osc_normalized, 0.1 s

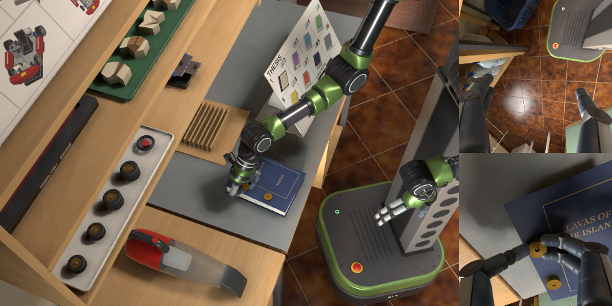R 573 8 47, -2 -1 -100, -82 -57 3, 13, tips 0 -16 127, 12 15 130, -12 15 130. L 138 222 73, 28 1 -96, -96 -3 -28, 126, tips 0 75 145, 12 -74 147, -12 -74 147. Base. Camera 670 799 1485, -4 -55 -84, -98 19 -8

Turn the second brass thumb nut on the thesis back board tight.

[-0.001, 0.000, 0.010, -0.002, 0.005, 0.055, 1.00, 0.000, -0.041, 0.022, 0.000, 0.035, 0.016, 0.000, 0.034, 0.016, 0.000, 0.000, 0.000, 0.000, 0.000, 0.000, -1.00, 0.000, 0.000, 0.000, 0.000, 0.000, 0.000, 0.000, 0.000, 0.000, 0.000, 0.000, 0.000]
